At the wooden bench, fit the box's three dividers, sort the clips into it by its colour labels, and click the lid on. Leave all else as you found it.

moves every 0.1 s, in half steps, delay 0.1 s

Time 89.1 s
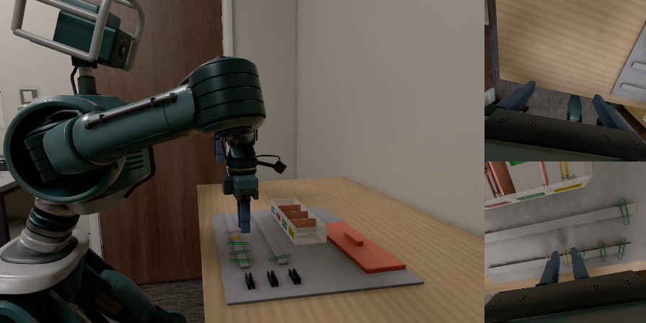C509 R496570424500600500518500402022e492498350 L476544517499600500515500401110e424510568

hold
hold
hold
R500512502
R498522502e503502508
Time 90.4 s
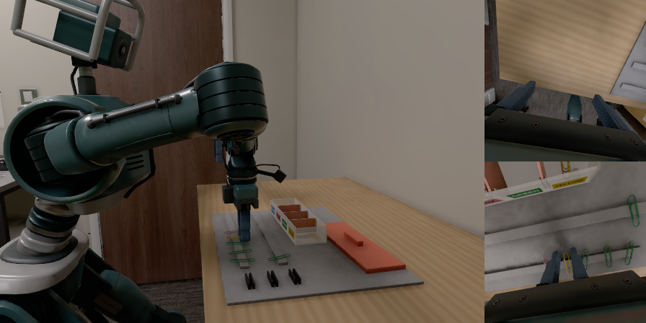C509 R496575424500600500518500402016e493499352 L476544517499600500515501401110e425510568

hold
R500496500
R500474500
R504448500
R524430500500502500500
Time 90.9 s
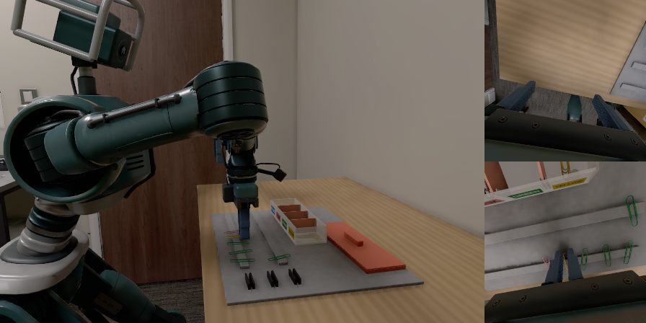C509 R496573424500600500518500402010e493498352 L476544517499600500515501401110e425510568

R550430500
R580450501500502500500
R600478500500502500500
R608496501e512508525
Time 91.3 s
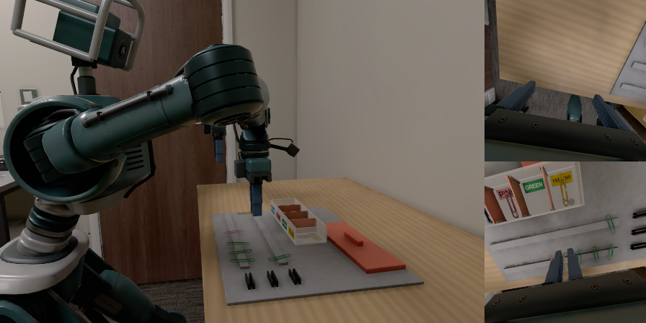C509 R505560424500600500516500401010e492494351 L476544517499600500515501401110e425510568

R612502499e515510533
R606514499500502498500e517516536
R594532500
R560556499
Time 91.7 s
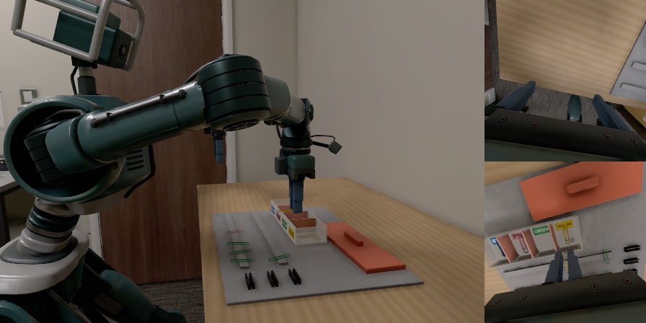C509 R528560424500600500515500401010e495497357 L476544517499600500515501401110e425510568

R524568500
R504556500
R500532500
hold
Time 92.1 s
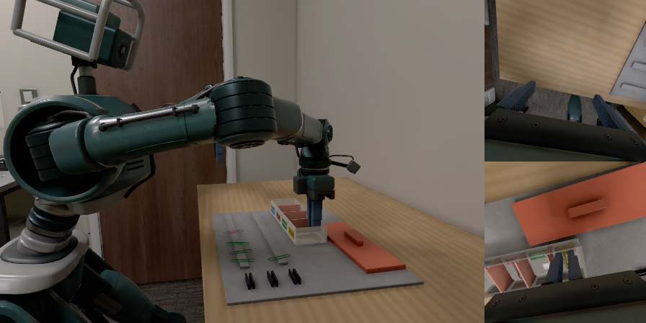C509 R536572424500600500515500401010e497504361 L476544517499600500515501401110e424510568

R498504500
hold
hold
R500500500500500500505
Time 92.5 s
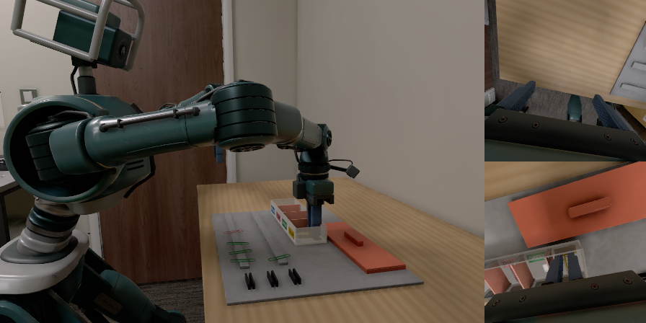C509 R536573424501600500515500401010e497504360 L476544517499600500515500401110e424510568

hold
hold
hold
R500496500
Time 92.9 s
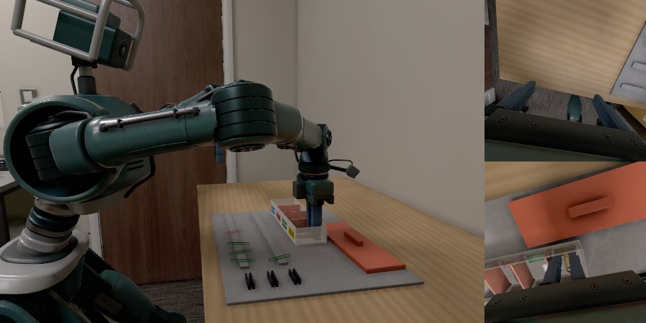C509 R536573424501600500515500401015e497504360 L476544517499600500515500401110e424510568

R498474500500504500500
R490452497500508500507
R459446491500510500500
R425456482500512502500e478464456
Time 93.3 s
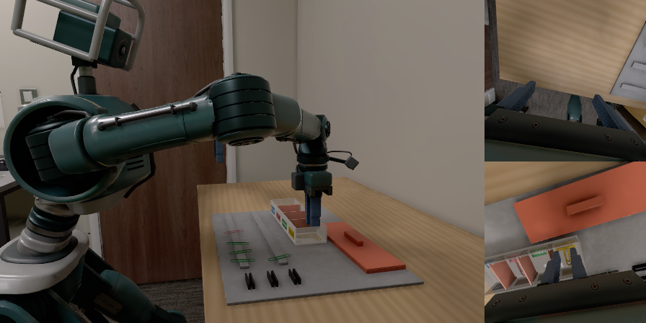C509 R534567424501600500511500401022e497502360 L476544517499600500515500401110e424510568

R404476476500512502500
R396492473500512500500
R392504473500512500500
R398510475500510502500
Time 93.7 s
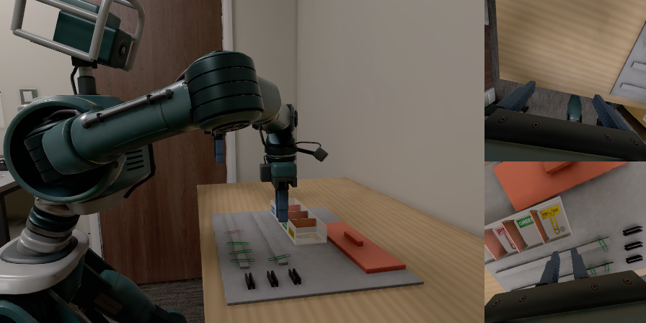C509 R514563419501600500503500400022e491496349 L476544517499600500515500401110e424510568

R417526481500508502500e484500471
R441538487500508502500
R469536491
R488526497
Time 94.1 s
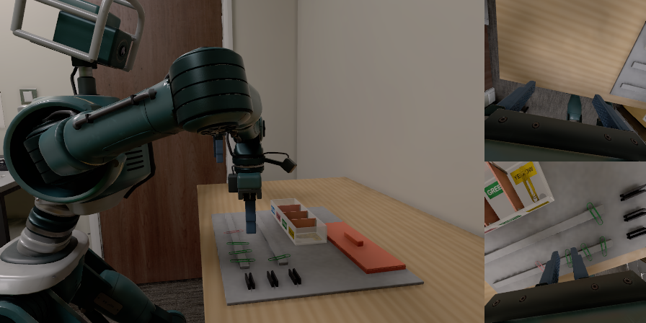C509 R498568415500600500497500400022e488496343 L476544517499600500515500401110e425510568

R498516500
R500508500
R500504500
hold
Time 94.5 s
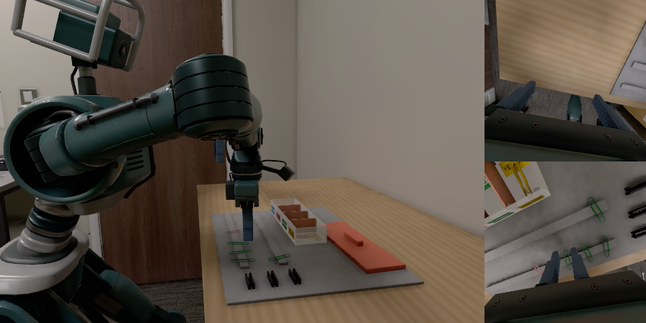C509 R498571415500600500497500400022e488498342 L476544517499600500515500401110e425510568

hold
hold
R500510500
R500522500
R500522500
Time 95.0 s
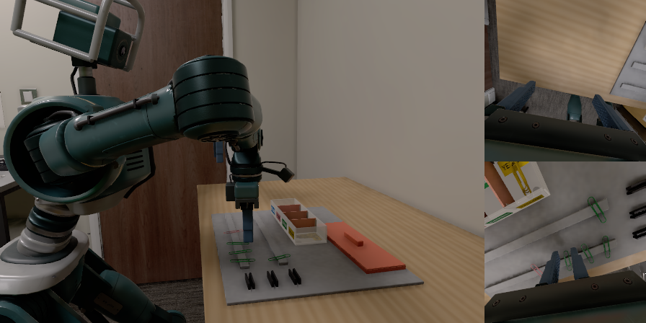C509 R498572415500600500497500400022e489499342 L476544517499600500515500401110e425510568

R500514500
hold
hold
hold
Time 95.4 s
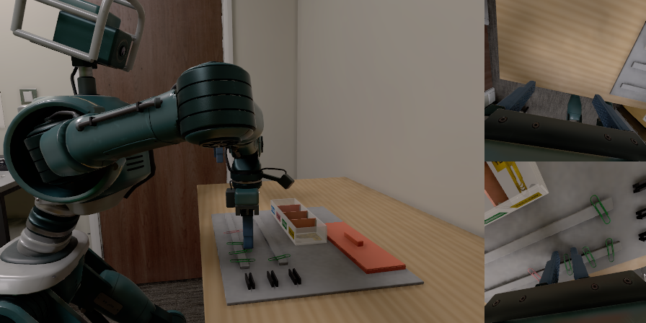C509 R498575415500600500497500400022e489500343 L476544517499600500515501401110e425510568

R500500500500500498486
hold
R500500500500500500500
hold
R500486500500498500500
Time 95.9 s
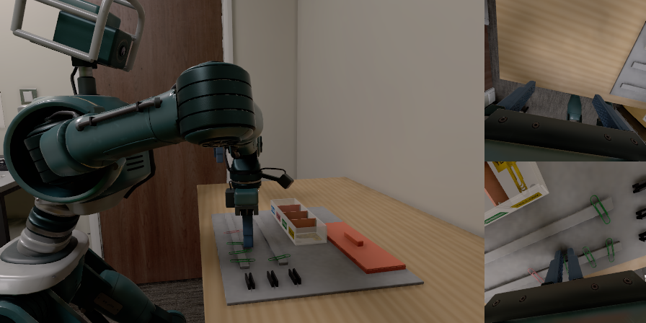C509 R498575415500600500497500400010e489500343 L476544517499600500515501401110e425510568

R500462500500496500500
R506434502500494500500
R515416511500492500500e492460505
R538422525500490500500e502462526
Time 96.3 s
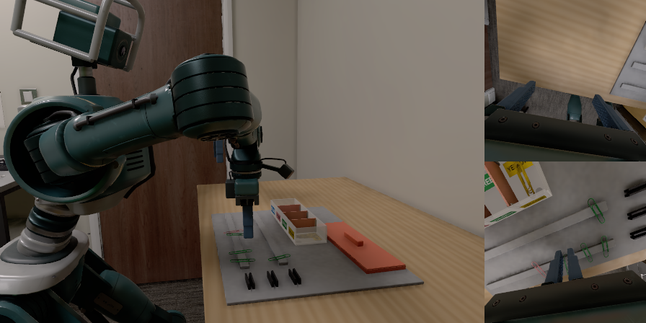C509 R498568415500600500499500400010e488498342 L476544517499600500515501401110e425510568

R565452544500488500500
R584480553500490502500
R592496558500490500500
R591500560500492500500
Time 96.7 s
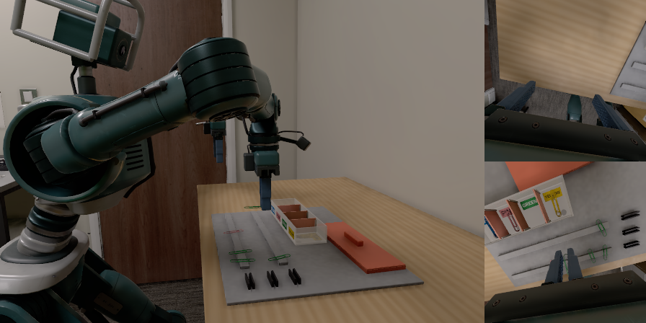C509 R510557423500600500507500400010e491493350 L476544517499600500515501401110e424510568

R593502562500492500500
R582520553500492498500e522514578
R563550539500492498500e519530562
R540572525e515540539
